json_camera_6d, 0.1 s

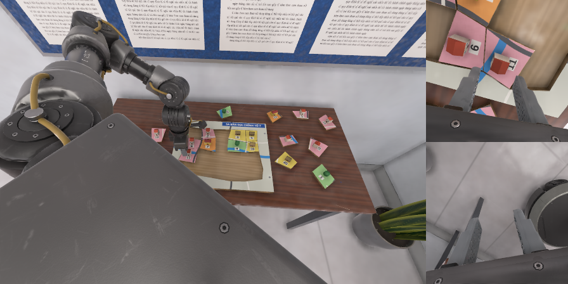R 606 421 428, 0 54 84, -69 61 -39, 44. L -118 26 750, 0 54 84, 4 84 -54, 44. Base. Head 40 57. Camera 1470, 0 -54 -84
{"right": {"position": [0.606, 0.421, 0.428], "rotation": [0.726, 0.579, -0.370, -0.687, 0.614, -0.389], "gripper": 0.044}, "left": {"position": [-0.118, 0.026, 0.750], "rotation": [0.999, -0.039, 0.020, 0.044, 0.840, -0.541], "gripper": 0.044}, "base": [0.000, 0.000, 0.000], "head": [0.700, 0.999]}

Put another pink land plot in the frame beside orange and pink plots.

{"right": {"position": [0.605, 0.421, 0.428], "rotation": [0.727, 0.579, -0.370, -0.687, 0.614, -0.388], "gripper": 0.044}, "left": {"position": [-0.170, 0.017, 0.734], "rotation": [0.934, -0.304, 0.190, 0.358, 0.784, -0.506], "gripper": 0.044}, "base": [0.000, 0.000, 0.000], "head": [0.699, 0.999]}
